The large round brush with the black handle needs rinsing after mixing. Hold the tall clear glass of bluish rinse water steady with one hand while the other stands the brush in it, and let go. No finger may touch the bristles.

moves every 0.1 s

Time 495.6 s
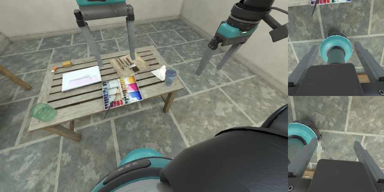C555 R559564320501600499595500532080e608521279 L481547311500600499595501531080e423497279

hold
R500503500 L500503500
R500510500e500509500 L500510500e500509500
R500518500e500518500 L500518500e500518500
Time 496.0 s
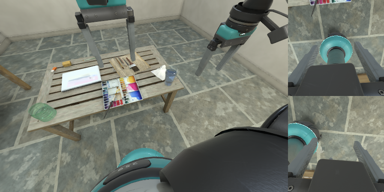C555 R559565320501600499595500532080e608520279 L481548311500600499595501531080e422496279

R500523500e500522500 L500522500e500523500
R500523500e500522499 L500523500e500522500
R500521500e500521500 L500522500e500521500
R500516500e500519501 L500516500e501519499
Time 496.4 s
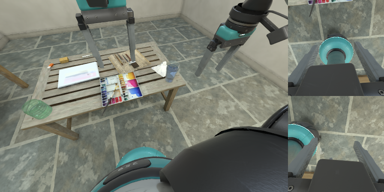C555 R559565320500600499595500532080e608521278 L481548311500600499595501531080e422497279

R500508500e500511501 L500508500
hold
hold
R500501500
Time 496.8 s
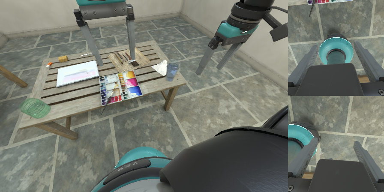C555 R559564320501600499595500532080e608521279 L481547311500600499595501531080e423497279

hold
R500501500 L499501500500500500491
R500505503 L495505498
R500510507501500500500 L488512497501500500484
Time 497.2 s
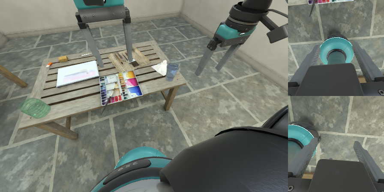C555 R559566321500600499595500532080e608521279 L479549311500600500595500531067e422498279

R500517514505500501500 L479521495502501498500
R500524519508500503500 L471528493504502497492
R500530524511500504500 L467534492506503496500
R500533528514500504500 L466536493506504496491
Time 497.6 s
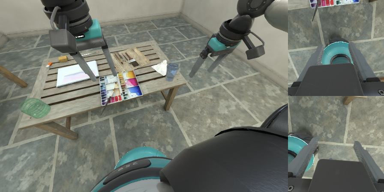C555 R559575329497599510595500532080e609525277 L469560308504600505596495528055e408506272

R499534528515500504500 L465537493507504495500
R499533528515500505500e504506491 L466537493507504495500
R498531527515500505500e504500493 L467538493508504495500
R499531526515500505500e503500495 L467539494508504495500
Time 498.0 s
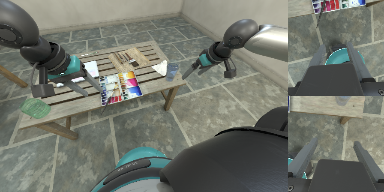C555 R558590341490595531595500531080e610528273 L454576305513598516596484521046e392519255

R498529525516500505500e501501498 L467539493508504495500
R498526525516501505500 L469539494509505494500
R497524524515501505500 L470540496510506493500
R497524522515500505500 L471542496510506493500
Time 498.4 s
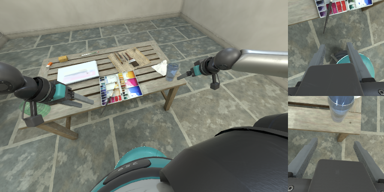C555 R558603353484583554595499530080e610528274 L439596303526592529595470509046e385529233

R496523520515500505500 L475542498511506493500
R496521518514500505500 L479541499512506492500
R496519516513500505500e493506515 L483539500512507491500e501506487
R497517514512500504500e492509514 L488535502512507492500e502509493
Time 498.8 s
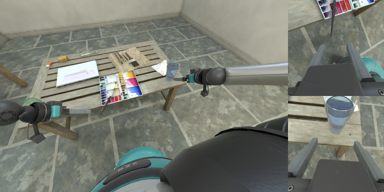C555 R556611360479568570595500530080e607528281 L431613302541582541590458494046e384533222

R497516513512500504500e491512513 L492531505512506492500
R496514512512500504500e492513511 L497529505512506492500
R496513510509500504500 L500525507511506494500
R497510509505500503500 L503520506507504497500
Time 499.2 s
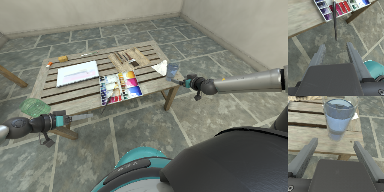C555 R555617365475557579595500530080e603535286 L429625305552570549585451481046e385542222

R498508507503500501500 L505514505
R499504503501500500500 L503506503501500499500
hold
R500500500
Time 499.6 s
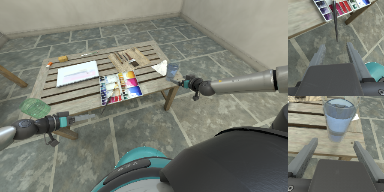C555 R554619367475555580595500530080e602537288 L430628306553568550584450479046e387546224

hold
R500501501 L501501501500500500488
R498503505 L503503503
R497507511 L506506505
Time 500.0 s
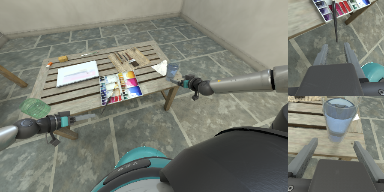C555 R554620369475555580595500530080e601537289 L431629307553568550584450479034e387546224

R496511519 L510509508
R494514525 L513512511500500501500
R492517528 L514514513
R491518527 L514514513
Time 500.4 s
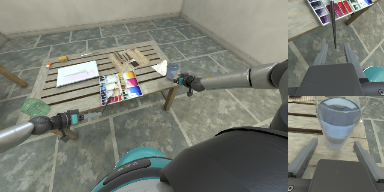C555 R551627380474554580595500530080e594543295 L437635312553568550584450479034e389550230

R493516523e479514516 L511513510
R495513518 L508511508
R496508513 L506508505
R497506509 L504505504501500500488
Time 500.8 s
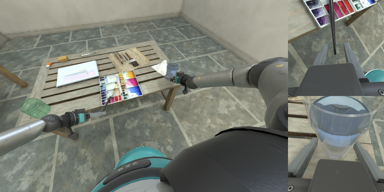C555 R549632387474554580595500530080e587549301 L440639315553568550584450479034e391555235

R498504506 L503503503
R499503503 L502503502
hold
R500500501
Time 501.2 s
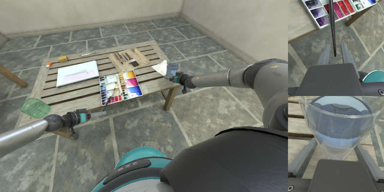C555 R548633389474554580595500530080e585550301 L441640316553568551584450479022e392556236

R500500500500500500476 L500499500500500500478
R500500500
hold
hold
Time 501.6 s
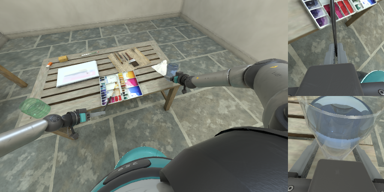C555 R548633389474554580595500530070e585550301 L441640316553568551584450479005e392556236

hold
hold
L500490501499500499500
L500478503499499498500
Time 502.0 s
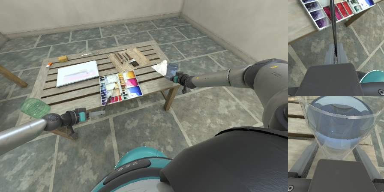C555 R548633389474554580595500530070e585550301 L441637316553568550584449479005e392555236

L502467506496497495500
L505459508493494491500
L507457509491492488500
L509459509490492486500
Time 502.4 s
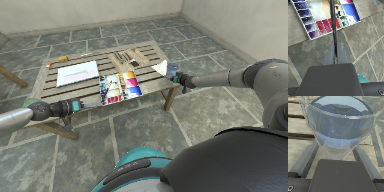C555 R548633389474554580595500530070e585550301 L443619319558566548577437493005e388545236

L513460511490492486500
L514461512490491486500
L516463512490491486500
L518465513491492486500e500487510
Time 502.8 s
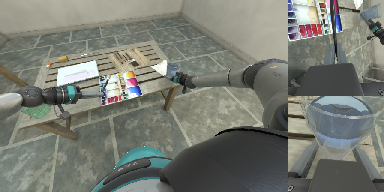C555 R548633389474554580595500530070e585550301 L449603324565560546562423514005e387540239

L520466514491492486500
L521467515490491486500
L522468514490491486500
L523469515491491486500
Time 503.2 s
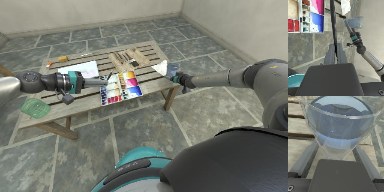C555 R548633389474554580595500530070e585550301 L459588331571553547542415533005e388534244

L525471516491491486500
L526473516490492486500
L527474516490492486500
L527475517490491486500e509487521
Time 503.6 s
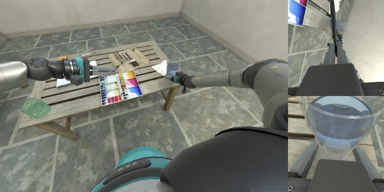C555 R548633389474555580595500530070e585550301 L469578337575546548521415548005e391531252

L528477517490491486500e510487521
L529478517490491486500e512494521
L529479517491491486500e512497519
L530480517491491487500e513496519
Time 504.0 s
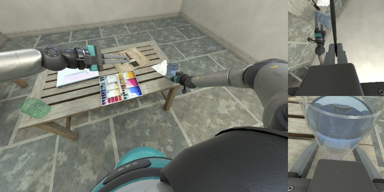C555 R548633389474555580595500530070e585550301 L481568344577538552497422562005e396527261

L530482516490491487500
L530483516490491486500
L530484516490491486500
L531486516490491486500
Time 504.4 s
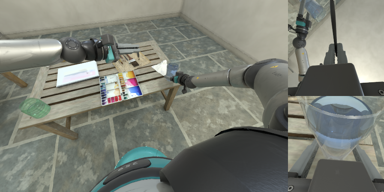C555 R548632389474555580595500530070e585550301 L497560352576530557470438572005e404523271

L530488515491491486500
L530490514490492486500e525489520
L529490514490492486500e527488520
L529491514490491486500
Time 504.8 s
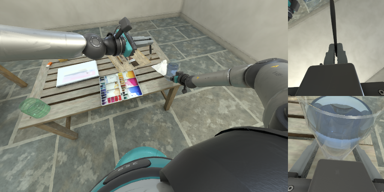C555 R548632389474555580595500530070e585550301 L508556358575524562452455575005e414518280

L528493513490491486500
L528495512490492486500e529492515
L527496512490491486500e530493514
L526497511490491487500e528498512
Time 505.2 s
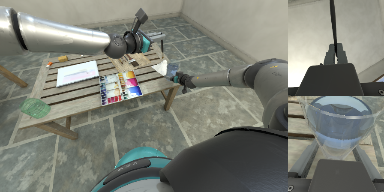C555 R548633389474555580595500530070e585550301 L522553364569519569433482572005e427516287

L525500509490492487500e527504511
L524501508491493488500
L523502507494495492500
L520503506498497497500
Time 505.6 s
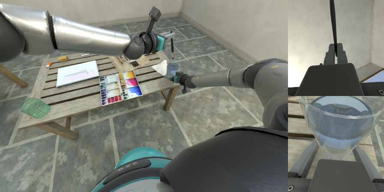C555 R548632389474555580595500530070e585550301 L531554367566517573426499567005e438517291

L511502503500499499500
hold
hold
hold
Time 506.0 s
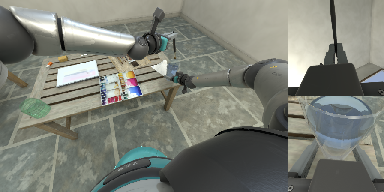C555 R548632389474554580595500530070e585550301 L534554368565517574425500566005e441519292

L502507502499500500500
L503515504499500501500
L505525506498500502500
L506534508497500503500
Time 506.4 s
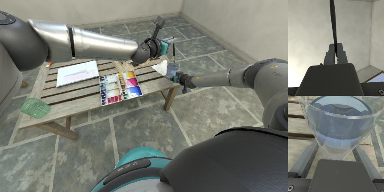C555 R548632389474555580595500530070e585550301 L536562370565520574425500566005e444523292

L508541510497500503500
L508544511497500503500
L508544511496500503500
L508542511496500503500
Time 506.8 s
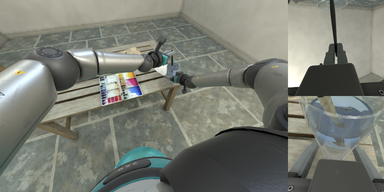C555 R548632389474555580595500530070e585550301 L540581375564527572425500567005e452537292

L507536509497500503500
L505529507498499503500
L503521505498499502500
L502514503
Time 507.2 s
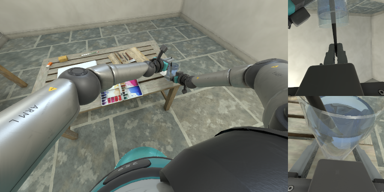C555 R548632389474555580595500530070e585550301 L542593378563531571425500566005e461548289

L501510502
L501507501500500500531
L500503501
hold
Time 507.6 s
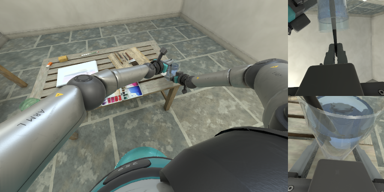C555 R548632389474555580595500530070e585550301 L542595378563531571425500566005e464552288

hold
hold
hold
hold
